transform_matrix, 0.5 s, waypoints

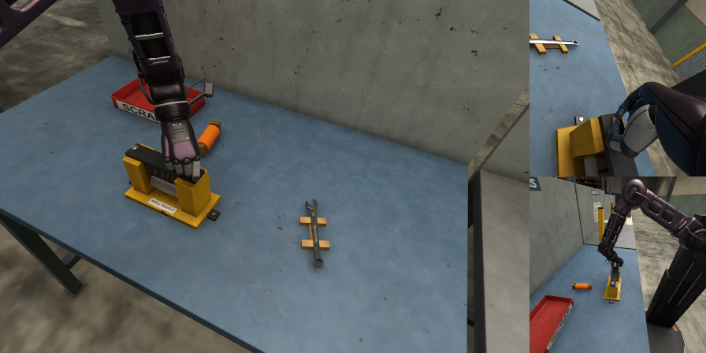R 7 -503 122, 0 -1 -100, -80 61 0, 3, tips 15 27 90, 15 49 92, 6 37 53, -8 34 48, -18 35 43. Base. Camera -326 -208 573, 34 -60 -72, -84 -54 5
matrix: -0.605 -0.796 -0.002 0.007 -0.796 0.605 -0.007 -0.503 0.007 -0.003 -1.000 0.122; gripper: 0.003; thumb: 0.015 0.027 0.090; index: 0.015 0.049 0.092; middle: 0.006 0.037 0.053; ring: -0.008 0.034 0.048; little: -0.018 0.035 0.043
base: 0.000 0.000 0.000

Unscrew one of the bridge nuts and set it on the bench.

matrix: 0.146 -0.989 0.006 0.007 -0.989 -0.146 -0.006 -0.503 0.006 -0.005 -1.000 0.122; gripper: 0.001; thumb: 0.015 0.027 0.089; index: 0.016 0.048 0.092; little: -0.018 0.034 0.044
